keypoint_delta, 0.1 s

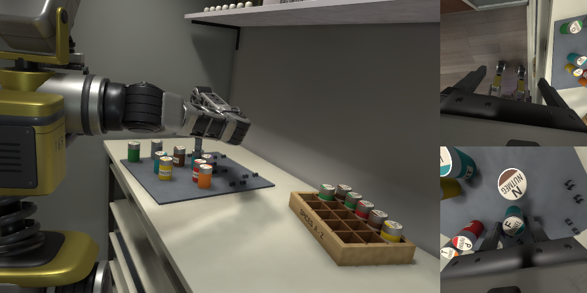R -46 368 1192, 0 100 0, 2 0 100, 55. L -459 173 1035, 0 100 0, 99 0 14, 110. Base. Camera 444, 3 27 96, 100 -10 0

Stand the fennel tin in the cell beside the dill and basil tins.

R500506500500499500500499500 L500500500 B500500500
